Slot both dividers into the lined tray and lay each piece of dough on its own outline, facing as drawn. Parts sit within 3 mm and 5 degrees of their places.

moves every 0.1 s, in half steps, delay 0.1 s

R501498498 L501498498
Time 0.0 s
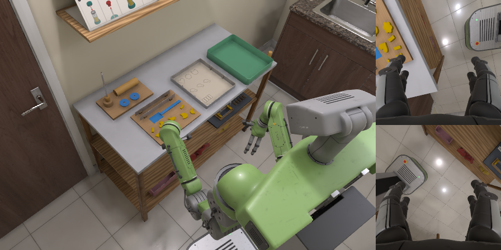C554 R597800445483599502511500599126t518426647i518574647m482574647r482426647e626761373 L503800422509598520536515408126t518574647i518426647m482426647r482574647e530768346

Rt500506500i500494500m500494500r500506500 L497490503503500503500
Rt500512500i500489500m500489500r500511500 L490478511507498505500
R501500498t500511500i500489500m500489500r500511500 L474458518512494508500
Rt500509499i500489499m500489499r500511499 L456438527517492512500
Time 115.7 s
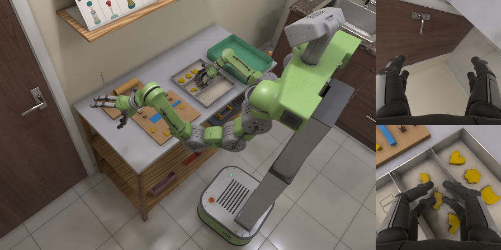C554 R539826567440579488481500598017t518484646i518516647m482515646r482485647e622766512 L431742433424565511563576487126t518574647i518426647m482426647r482574647e525763419

hold
Rm500501500
hold
hold
R503478500t500496500i500504500m500503500r500498500
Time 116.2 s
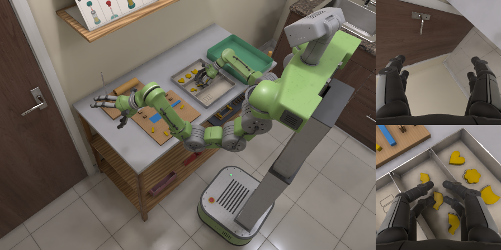C554 R539826567440579488481500598017t518484646i518516647m482518647r482482647e622766512 L431742433424565511563576487126t518574647i518426647m482426647r482574647e525763419

R500458497
R490438484500510500500r500498500e505494481
R476434470500522500500
R451448450500532500500
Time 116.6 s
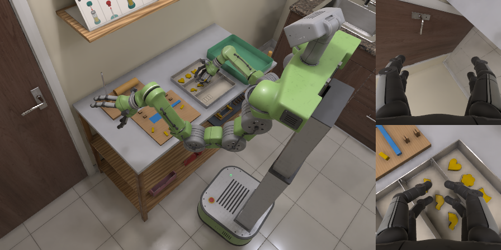C554 R537817565440579491486500599024t518480646i518520647m482520647r482480647e622765510 L431742433424565511563576487126t518574647i518426647m482426647r482574647e525763419

R428472436500534500500
R421492423498534499500
R430496415500534500500
R454502404500534500500
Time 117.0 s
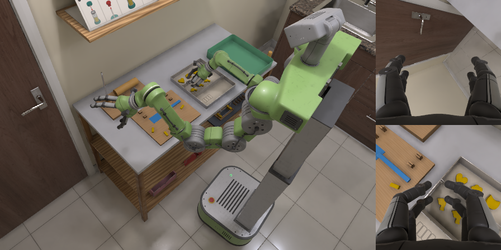C554 R523812552441580506510500600025t518480646i518520647m482521647r482480647e622764502 L431742432424565511563576487126t518574647i518426647m482426647r482574647e525763419

R479504396500532500500
R489508399499530502500
R486508409499528502500
R480514427498526499500
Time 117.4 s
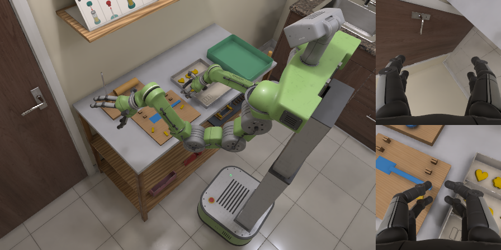C554 R517813531444580519532500595025t518480646i518520647m482521647r482480647e625764494 L431742432424564511563576487126t518574647i518426647m482426647r482574647e525763419

R474514443498522499500
R479514460497516500500
R486510470499512502500
R495504483
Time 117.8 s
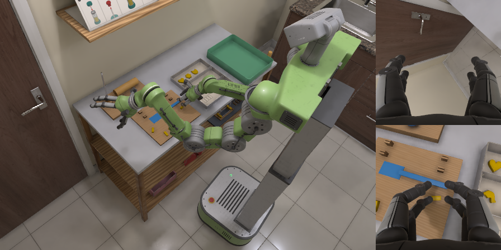C554 R512816521447581527545500589025t518480646i518520647m482521647r482480647e622764492 L431742433424565511563576487126t518574647i518426647m482426647r482574647e525763419

hold
hold
hold
R502500501
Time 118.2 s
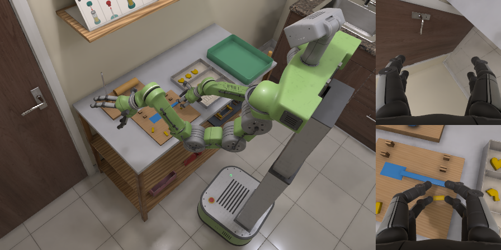C554 R512816519448580528547500588025t518480646i518520647m482521647r482480647e621765491 L432742432424564511563576487126t518574647i518426647m482426647r482574647e525763419

hold
R502500501
hold
hold
R502512501
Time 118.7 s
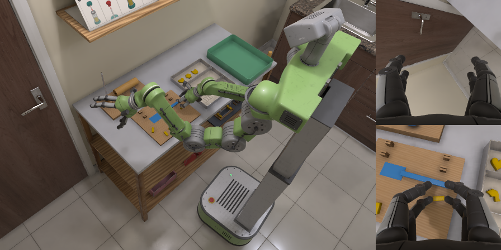C554 R512817519448581528547500588025t518480646i518520647m482521647r482480647e621765491 L431742433424565511563576487126t518574647i518426647m482426647r482574647e525763419

R502524501498498499500
R502528501
R502522501
R503518500
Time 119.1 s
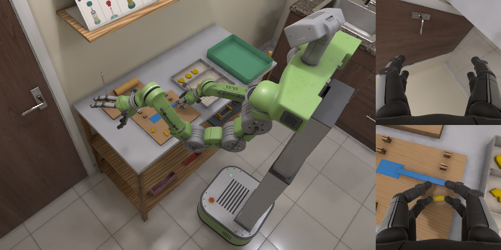C554 R511821519448581527546500589025t518480646i518520647m482521647r482480647e621765492 L431742432424565511563576487126t518574647i518426647m482426647r482574647e525763419

R504512501
hold
hold
hold
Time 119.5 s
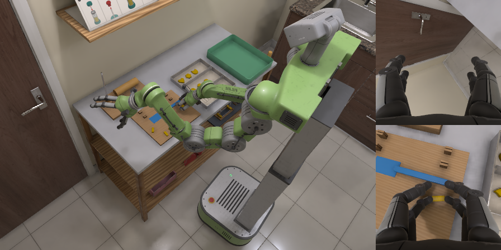C554 R512824520448581527546500589025t518480646i518520647m482521647r482480647e621766492 L431742432424565511563576487126t518574647i518426647m482426647r482574647e525763419

hold
hold
R503498500
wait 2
Rm500496500r500503500
hold
Rr500504500
Rm500496500r500504500
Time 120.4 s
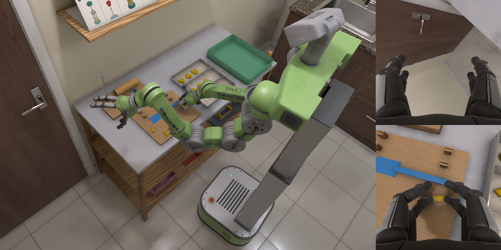C554 R512824520448581527546500589025t518480646i518520647m482518647r482481647e621766492 L431742432424565511563576487126t518574647i518426647m482426647r482574647e525763419

Rm500496500r500504500
Rr500504500
Rm500495499r500505499
Rm500494498r500506498
Rm500493498r500507498
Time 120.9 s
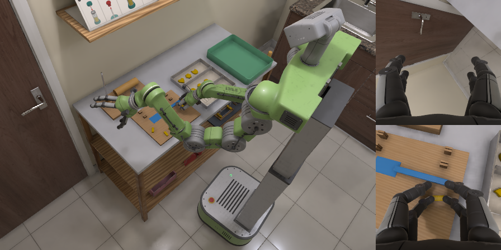C554 R512823520448581527546500589025t518480646i518520647m482516648r482484648e621766492 L431742432424565511563576487126t518574647i518426647m482426647r482574647e525763419

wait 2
R503490500
R503482500
R504468501
R506458502501498498500
R512458507500488500500
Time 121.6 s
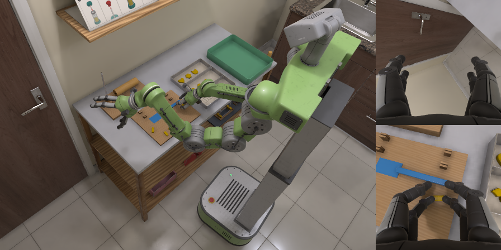C554 R512820519448581527546500589025t518480646i518520647m482516648r482484648e621765491 L431742433424565511563576487126t518574647i518426647m482426647r482574647e525763419

R521466512500476500500
R530476517500466500500
R534482522500464500500
R527490527500462500500
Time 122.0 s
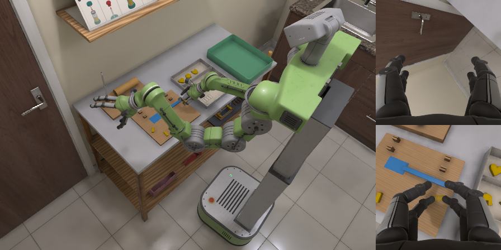C554 R515813521445581519532500595025t518480646i518520647m482515648r482484648e625764492 L431742432424565511563576487126t518574647i518426647m482426647r482574647e525763419

R518494532500462500500
R503498541500462500500
R497502549498464499500
R505502548500464500500
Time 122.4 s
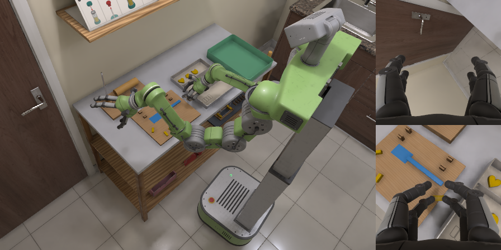C554 R519812527442581503506500600025t518480646i518520647m482515648r482484648e626764494 L432742432424564511563576487126t518574647i518426647m482426647r482574647e525763419

R522500543500462500500
R536502535500462500500
R547500528500462500500
R554502523500464500500
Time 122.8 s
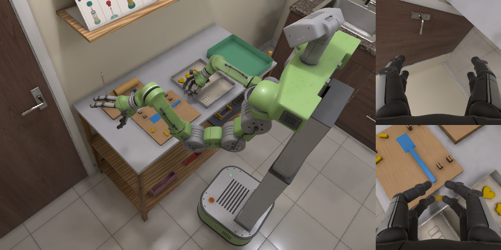C554 R522813536443581487479501598025t518480646i518520647m482515648r482485648e622763500 L431742433424565511563576487126t518574647i518426647m482426647r482574647e525763419

R557502518500464500500
R557502513500464500500
R558502508500464500500
R558502501501466498500
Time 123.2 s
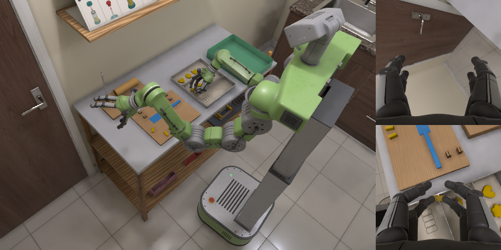C554 R533813539448581473454500589025t518480646i518520647m482515648r482485648e622762504 L431742433424564511563576487126t518574647i518426647m482426647r482574647e525763419

R557502497500468497500
R548502495498474499500
R535500498498478499500
R526500500500484500500
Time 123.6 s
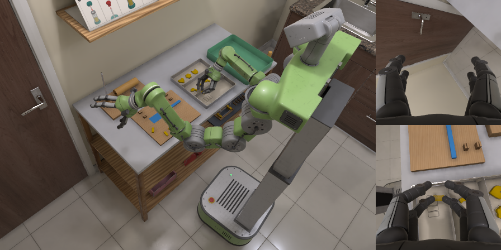C554 R544814539455581462436500577025t518480646i518520647m482515648r482485648e624761505 L431742433424565511563576487126t518574647i518426647m482426647r482574647e525763419

R516500503500488500500
R509500502
R504500501
hold
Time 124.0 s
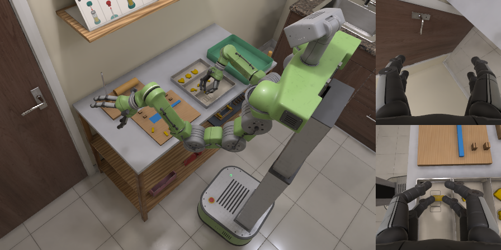C554 R548814539459581458429500570025t518480646i518520647m482515648r482485648e624761507 L431742433424565511563576487126t518574647i518426647m482426647r482574647e525763419

hold
R513508506
R525518510500498500500
R534528515
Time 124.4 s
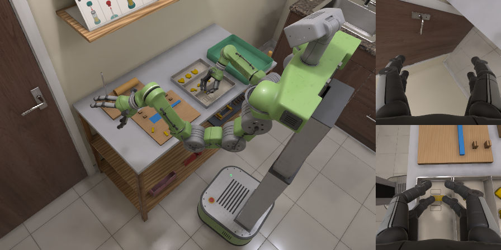C554 R549815540459581458429500570025t518480646i518520647m482515648r482485648e624761507 L431742433424565511563576487126t518574647i518426647m482426647r482574647e525763419

R536532516500498500500
R530536514
R519534508
R510528503
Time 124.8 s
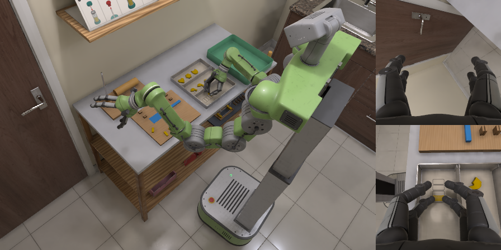C554 R555822543460581457428501569025t518480646i518520647m482515648r482485648e625763507 L431742433424565511563576487126t518574647i518426647m482426647r482574647e525763419

R504520501
R503510500
hold
hold
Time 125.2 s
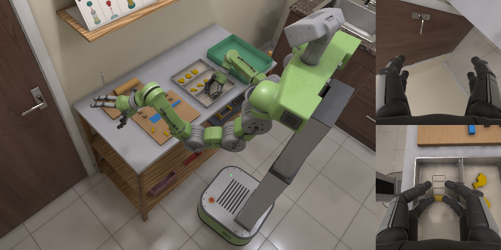C554 R556826543460581458428501569025t518480646i518520647m482515648r482485648e626765507 L431742433424565511563576487126t518574647i518426647m482426647r482574647e525763419

Rm500503500r500497500
Rm500503499r500497499
hold
Rm500503500r500497500
Rm500504500r500496500
Rr500497500
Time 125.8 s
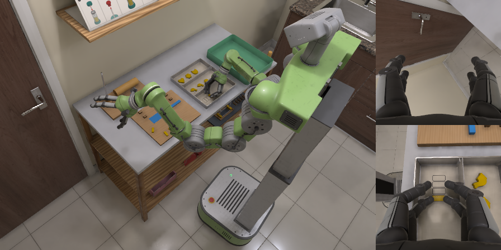C554 R556826543460581458428501569025t518480646i518520647m482518647r482482647e626765507 L431742433424565511563576487126t518574647i518426647m482426647r482574647e525763419

hold
hold
hold
R500482500
R500460497
